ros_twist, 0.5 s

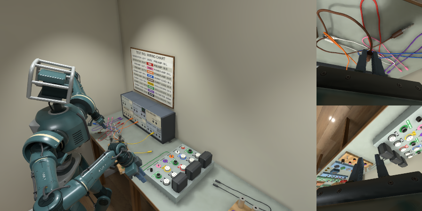R 483 -221 1065, 49 9 -87, -17 98 0, 29. L 77 502 889, 29 28 -92, -68 73 1, 13. Base. Camera 579 -894 1779, -2 90 -44, 100 1 -2

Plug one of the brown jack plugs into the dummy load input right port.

right_twist: {linear: {x: 0.000, y: 0.000, z: 0.000}, angular: {x: 0.00, y: 0.00, z: 0.00}}
right_gripper: {position: 0.029}
left_twist: {linear: {x: 0.059, y: 0.017, z: 0.030}, angular: {x: 0.02, y: -0.02, z: 0.00}}
left_gripper: {position: 0.000}
cmd_vel: {linear: {x: 0.000, y: 0.000}, angular: {z: 0.000}}
